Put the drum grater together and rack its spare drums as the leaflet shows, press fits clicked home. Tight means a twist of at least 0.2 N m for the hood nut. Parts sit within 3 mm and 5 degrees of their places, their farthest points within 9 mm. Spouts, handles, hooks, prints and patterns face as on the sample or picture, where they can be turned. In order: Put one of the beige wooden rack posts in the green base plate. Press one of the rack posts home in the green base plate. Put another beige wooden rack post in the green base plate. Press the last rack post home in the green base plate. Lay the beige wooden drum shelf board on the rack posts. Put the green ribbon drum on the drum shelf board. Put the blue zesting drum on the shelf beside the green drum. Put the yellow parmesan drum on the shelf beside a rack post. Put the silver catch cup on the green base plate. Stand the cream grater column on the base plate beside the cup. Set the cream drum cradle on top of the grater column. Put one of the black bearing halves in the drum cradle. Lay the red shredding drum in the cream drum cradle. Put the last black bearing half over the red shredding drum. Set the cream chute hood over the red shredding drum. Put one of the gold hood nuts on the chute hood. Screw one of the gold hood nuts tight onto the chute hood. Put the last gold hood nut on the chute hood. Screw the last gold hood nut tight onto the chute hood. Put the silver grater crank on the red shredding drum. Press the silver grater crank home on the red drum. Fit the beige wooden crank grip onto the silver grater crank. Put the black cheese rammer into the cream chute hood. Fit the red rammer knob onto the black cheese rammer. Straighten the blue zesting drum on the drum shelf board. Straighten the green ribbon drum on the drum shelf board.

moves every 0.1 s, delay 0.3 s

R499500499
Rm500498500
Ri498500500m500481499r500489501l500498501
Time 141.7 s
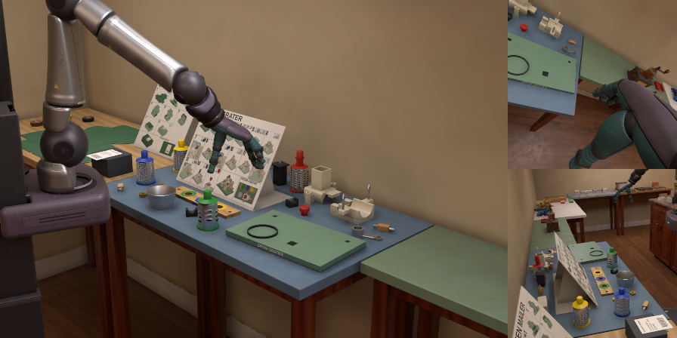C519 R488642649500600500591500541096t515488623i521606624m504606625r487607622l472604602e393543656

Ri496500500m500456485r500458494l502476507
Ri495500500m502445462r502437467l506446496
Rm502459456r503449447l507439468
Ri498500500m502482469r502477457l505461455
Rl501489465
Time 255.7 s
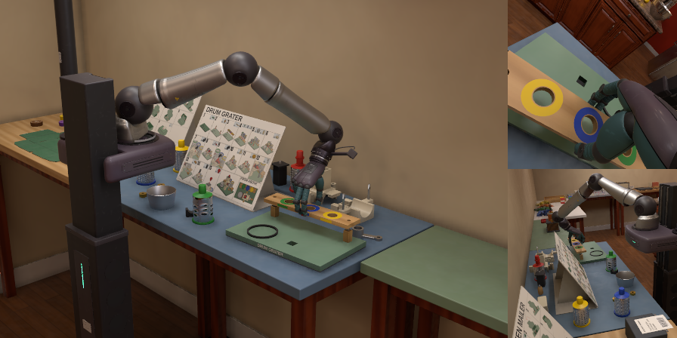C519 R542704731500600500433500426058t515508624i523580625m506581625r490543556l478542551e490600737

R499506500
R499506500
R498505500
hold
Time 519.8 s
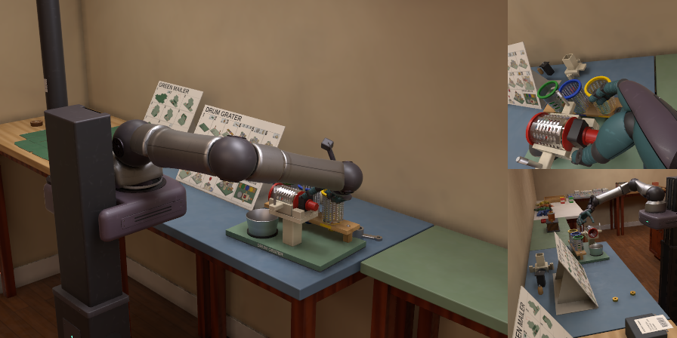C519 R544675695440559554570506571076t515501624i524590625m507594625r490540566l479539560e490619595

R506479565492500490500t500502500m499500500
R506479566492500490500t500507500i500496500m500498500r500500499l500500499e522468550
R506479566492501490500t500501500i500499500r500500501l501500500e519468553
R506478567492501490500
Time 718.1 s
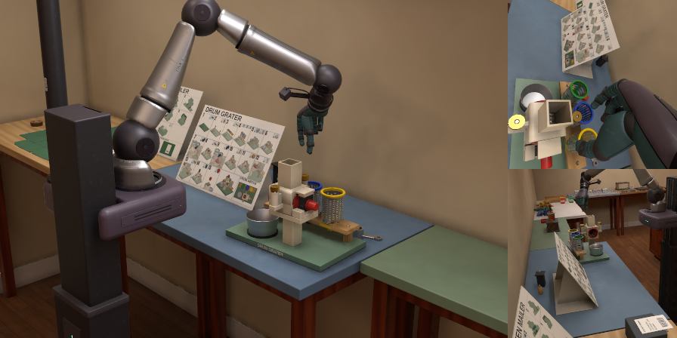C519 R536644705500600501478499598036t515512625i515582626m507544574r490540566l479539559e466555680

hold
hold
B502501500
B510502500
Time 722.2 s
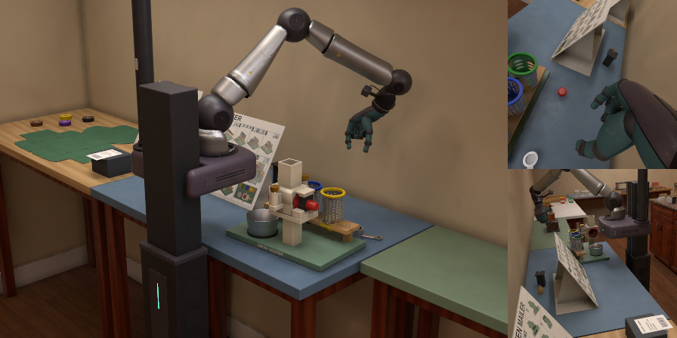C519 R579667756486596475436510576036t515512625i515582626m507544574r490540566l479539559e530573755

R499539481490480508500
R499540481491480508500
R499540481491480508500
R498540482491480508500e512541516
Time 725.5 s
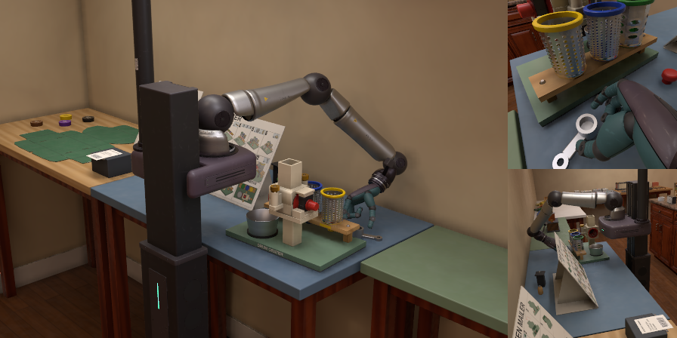C519 R579717732494577436400500510036t515512625i515582626m507544574r490540566l479539559e546621767

R499506497
hold
R499502499
hold
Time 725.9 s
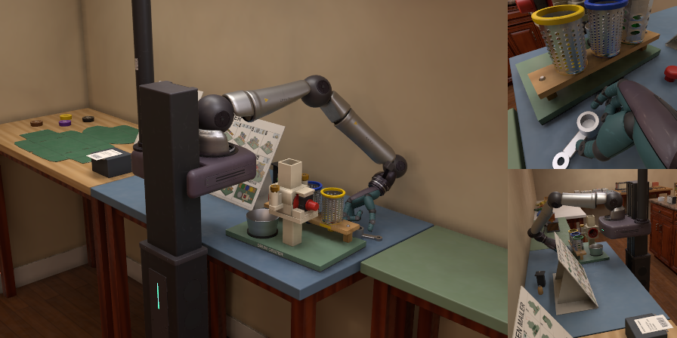C519 R579720731494577436400500510036t515512625i515582626m507544574r490540566l479539559e547622766

R499500499
hold
R499500499499500500500i499499500
Rt500504500i499495500
Ri500495500
Rt500504500i500495500
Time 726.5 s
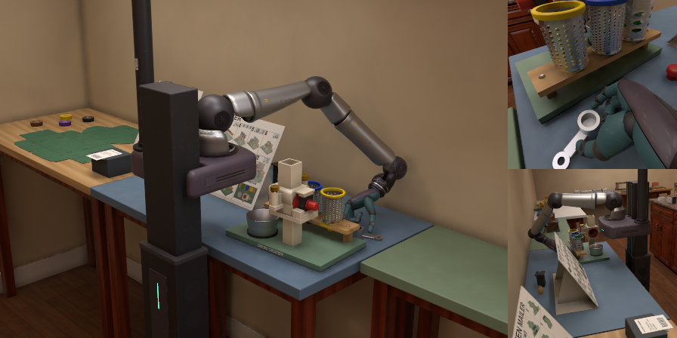C519 R579720731494577436400500510036t515512625i515582626m507544574r490540566l479539559e547623766

Rt500504500i500494500
Rt500504500i500494500
Rt500504500i500494500
Rt500505500i500494500
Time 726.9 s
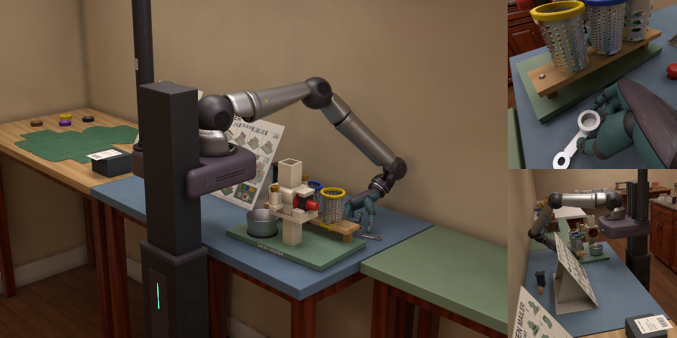C519 R579720731494576435400500510028t515516625i515575626m507544574r490540566l479539559e547623766

Rt500505500i500493500
Rt500506500i500499500
Rt500503499
Rt500509498i501489497l500500499
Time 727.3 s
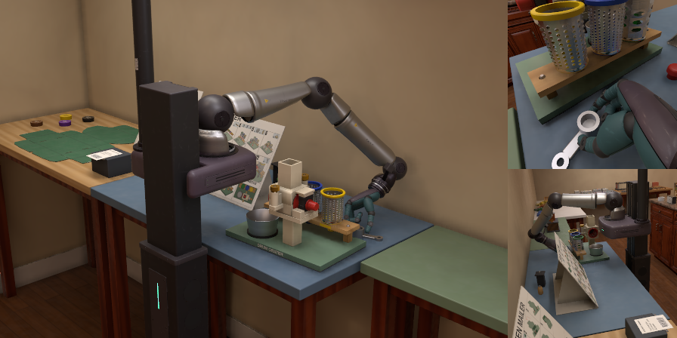C519 R579720731494576435400500510021t515521625i515569626m507544574r490540566l479539559e547623766

Rt501515497i503480495m500500497r500500497l500500497
Rt502520495i504476493l501500497
Rm500500497
Rt502522494m500500497r500500497l501501498
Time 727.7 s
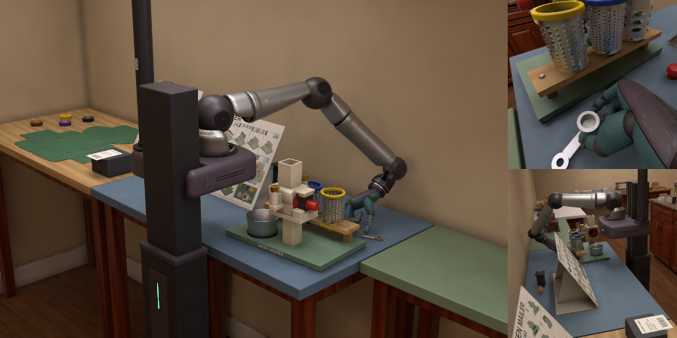C519 R579720731494576435400500510018t515523624i515568626m507544573r490540565l479539558e547623766

Rm500500497l500500498
Rm500500497r500500497l500500498
Rm500500497r499500497l500500498
R499496500
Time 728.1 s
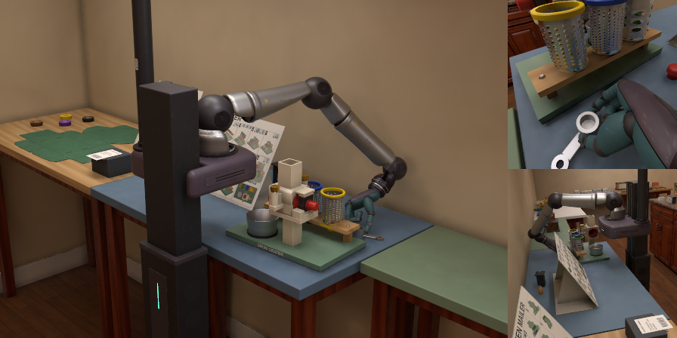C519 R579720731494576435400500510018t515523624i516567626m507544569r491540561l479540555e547623766

R499493500m500500497r500501497l500501498
R500487500501501498500
R500483500501503496500
R501483501502506492500m500501498r499501499l500501499
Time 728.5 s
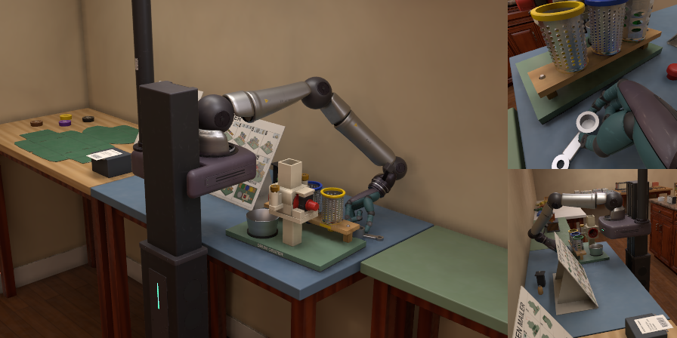C519 R579720731494576436400500510018t515523624i516567626m507544565r490540558l479540553e547623766

R503486503503510489500
R504491504504513485500e496476499
R505494504504515483500r500502499
R505497504504516482500
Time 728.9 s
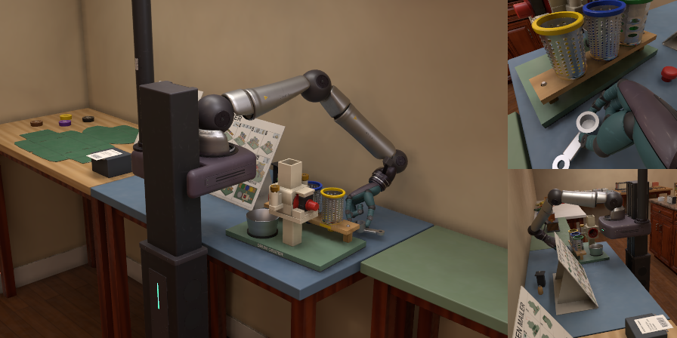C519 R580715731496578437401507515018t515523624i516567626m507545563r490542556l478541551e546616766

R506497504505516481500
R505498504505516481500
R505498505505516481500
R505498505505516481500t503521495
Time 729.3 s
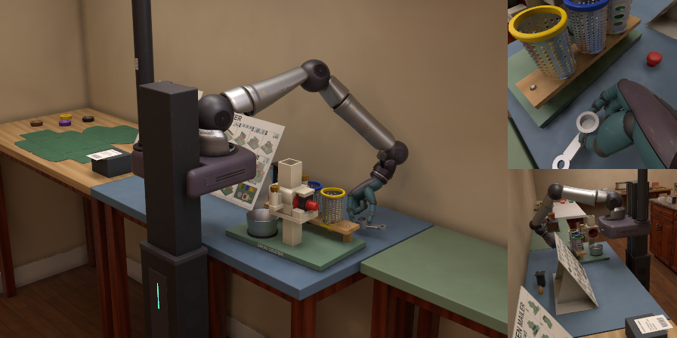C519 R582714733501581441409524532018t515523624i516567626m507545563r490543556l478542551e545608765

R506498505505516481500
R506498505505516481500
R505498505505516481500e490478500
R505498505505516480500
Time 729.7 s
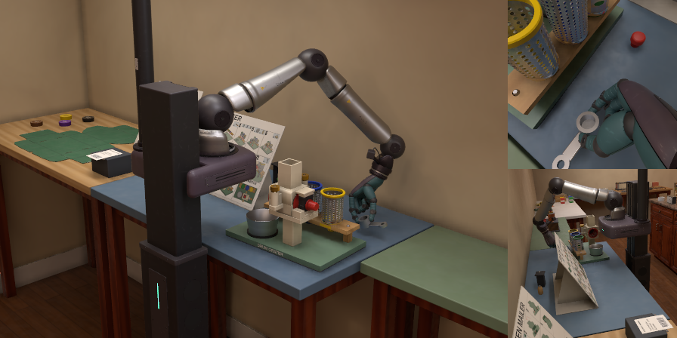C519 R584714735508583445423541550018t515523625i516567626m507545563r490543556l478542551e542599764

R505498505505515480500
R505499505505516481500
R505499505505515481500
R505499505504516481500
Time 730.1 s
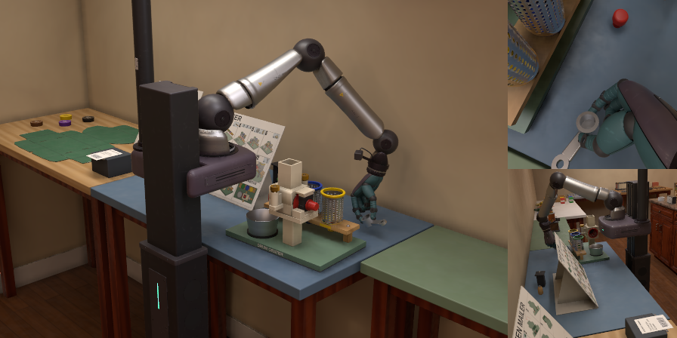C519 R587713737516583447444552564018t516523625i516567626m507545563r490543556l478542551e539592763

R505499505504516481500
R505499505505516481500t503521494i502479493
R505499506505516481500
R506499505505516480500
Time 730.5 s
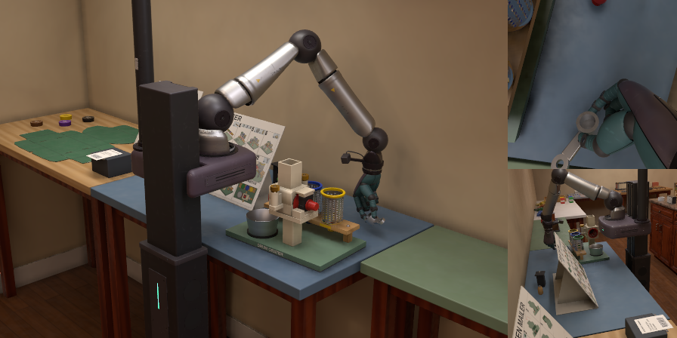C519 R589713738524581447469558575018t516523625i516567626m507545563r490543556l478542551e536586762

R505499505505516481500
R505499505504515481500
R504500504504514483500
R504500503503514483500
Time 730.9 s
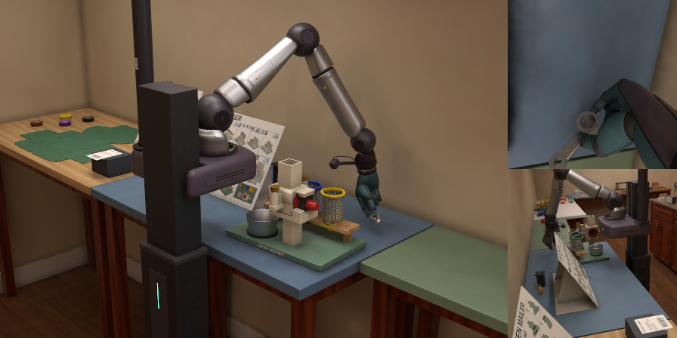C519 R591713741532578446496558582018t517523624i515567626m507545563r490543556l478542551e535580757

R504499503504514483500e523503414
R506497504504515482500e521512422
R508496507505515480500e517519443
R508497509505516480500e515522462
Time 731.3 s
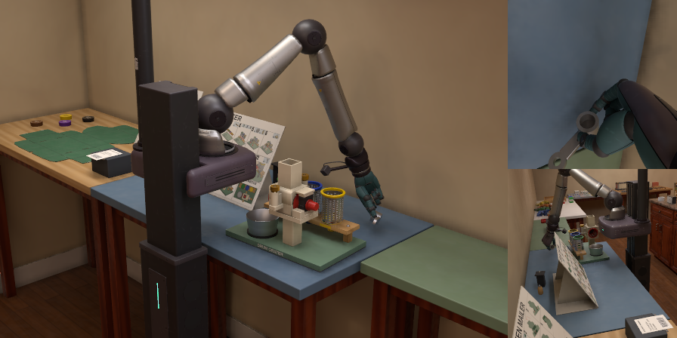C519 R593714742537573443520553582018t517523624i515567626m507545563r490543556l478542551e541578735

R508497509506516480500t500521494e514523478
R507498507505515480500e514524489
R506501506505514481500
R504505505504512484500
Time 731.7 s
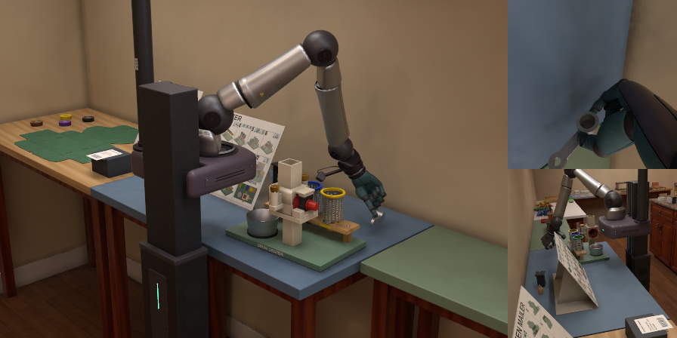C519 R596713744542568440545542579018t517523624i515567626m507545563r490543556l478542551e546584720

R503509504503509488500
R501511503502506492500
R500511501
R500509499500502498500t499521494
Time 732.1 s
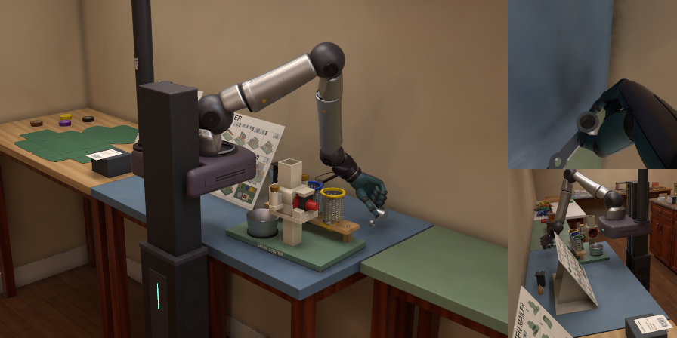C519 R598714746545563437563528573018t517523624i515567626m507545563r490543556l478542551e550592719

R500505499
hold
hold
hold
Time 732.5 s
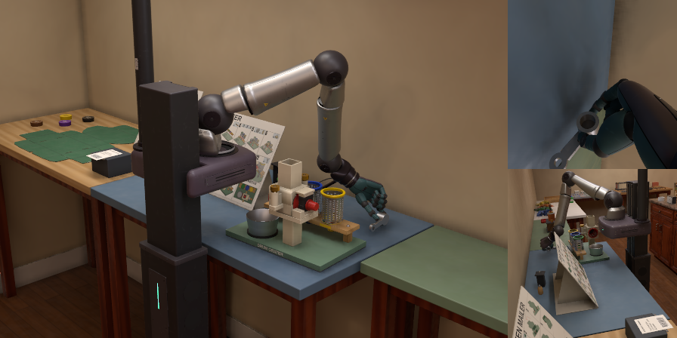C519 R598717746546561436566525571018t516523624i515567626m507545563r490543556l478542551e552596721

R499500500
R499502500
R499504500500499500500
R499505501
R499506501500499501500
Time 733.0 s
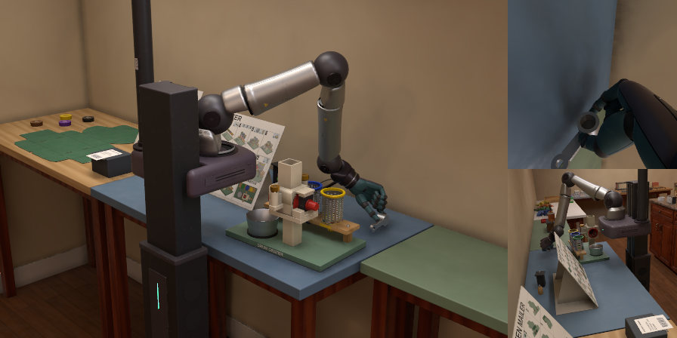C519 R598718746545561435566525571018t515523624i515567626m507545563r490543556l478542551e552597721

R499506501
R499506501500499501500
R499506501
hold
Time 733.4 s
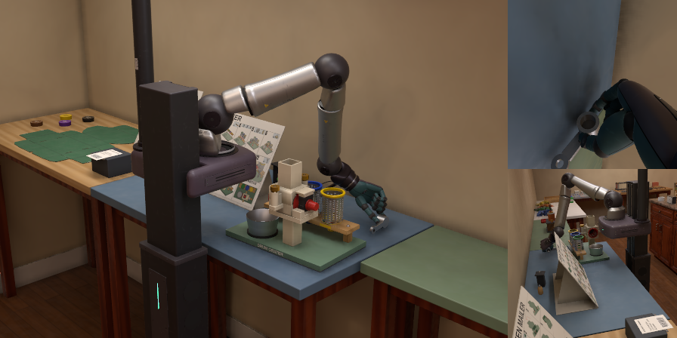C519 R598720746546562436565526571018t515523624i515567626m507545563r490543556l478542551e553598721

R499499500
hold
Rt504521495
R499499499
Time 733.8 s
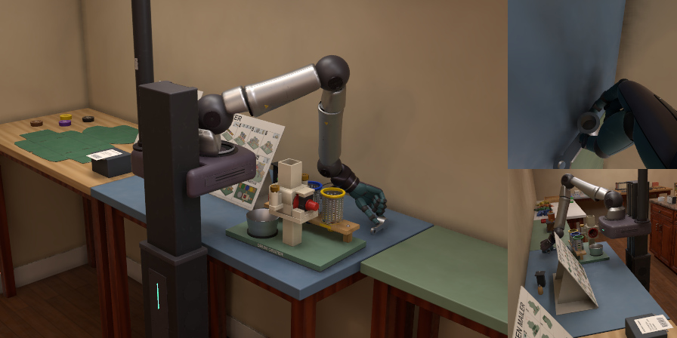C519 R598721747546562436565526572018t513523624i515567626m507545562r490543556l478542551e553599722

hold
hold
hold
R499500499t501510498i502490498
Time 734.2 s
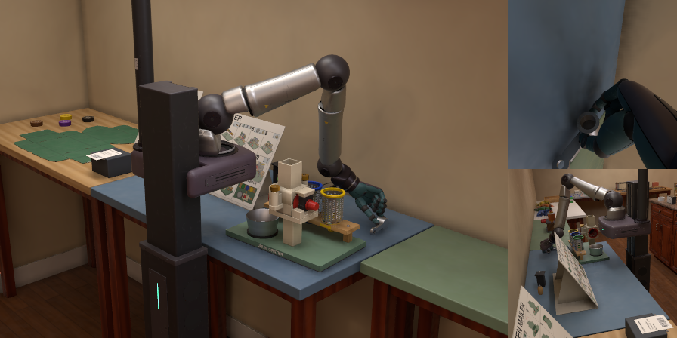C519 R598721746546562436565526572018t515522624i515567626m507545562r490543556l478542551e553599722

Rt500499500i500501500
Rt500498500i500502500
Rt500496500i500504500
Rt500490500i500512500m500499503r500498502l500499501
Rm500498507r500499504l501497503
Rt500496500i500507500m500498508r500498507l501498505
Rt500501500m499499507l500499503
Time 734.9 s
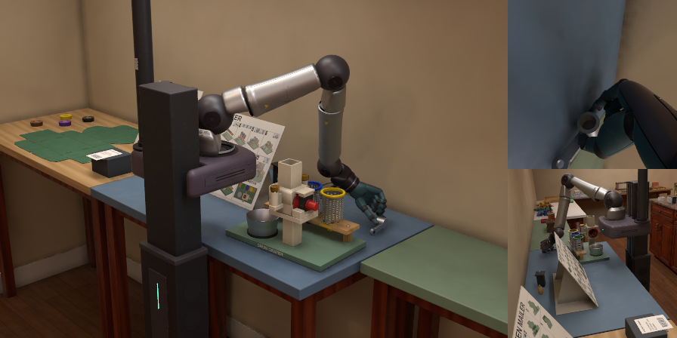C519 R598721746546562436565526572024t515519624i515570626m507545563r490543556l478542551e553599722

Rm499501505r500500504l500500502
Ri501501499r500500502l500500502
Rr500500502
Rm500500501
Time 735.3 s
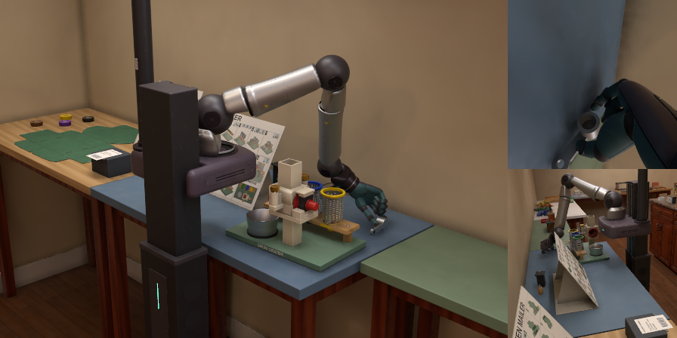C519 R598721746546562436565526572033t515513624i515579626m506543572r490541563l478539556e553599722

R499499500501501501500i500501500r500500502l501500502
R499498499503501503500r500499501
R500498499506503507500r500499501
R501497498510504511500l500500501
